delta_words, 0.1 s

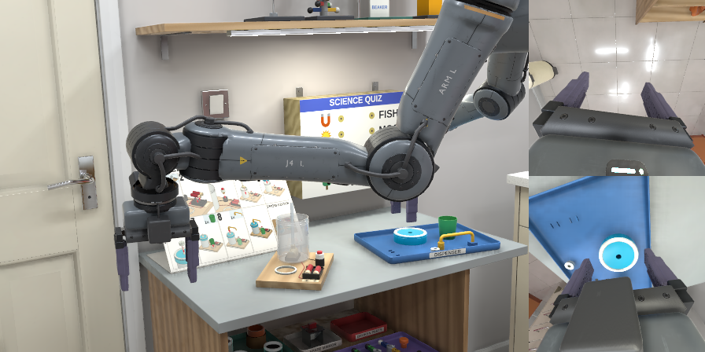R 382 482 1786, 0 100 0, -22 0 98, 94. L -179 342 947, -6 99 15, 96 1 28, 94. Base. Camera 570, -1 20 98, 100 4 0

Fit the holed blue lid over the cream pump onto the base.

R left 3 down 5 tipaway 0 L right 0 B500500500
